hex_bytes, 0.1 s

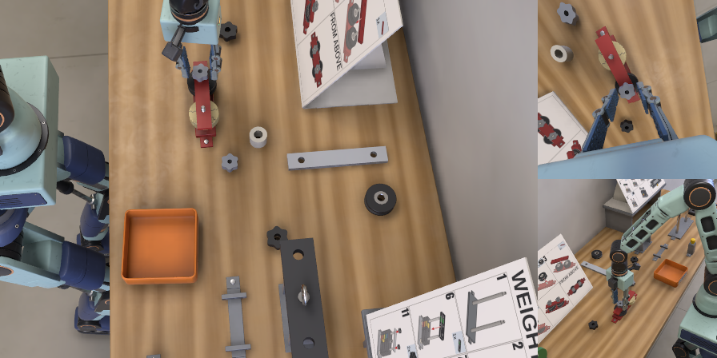R -121 1108 702, 1 100 0, -100 1 8, 43. Base. Camera 1183, 1 92 39, 100 -1 0

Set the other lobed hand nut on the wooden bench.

8008008007FF7FF80FD74800800800
